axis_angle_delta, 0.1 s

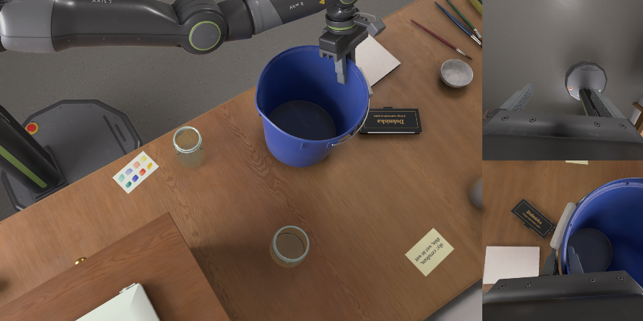R 694 -499 176, -2 -45 -89, -97 -22 14, 18. L 311 320 332, 0 0 -100, 0 -100 0, 110. Camera 187 -844 1053, 20 31 -93, 85 -53 1

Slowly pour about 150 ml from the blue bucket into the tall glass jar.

right position: -0.6 0.1 0.6; rotation: -0.20 -0.98 0.00 2.0; gripper: 0.0
left position: 0.0 0.0 0.0; rotation: -0.20 -0.98 -0.03 0.1
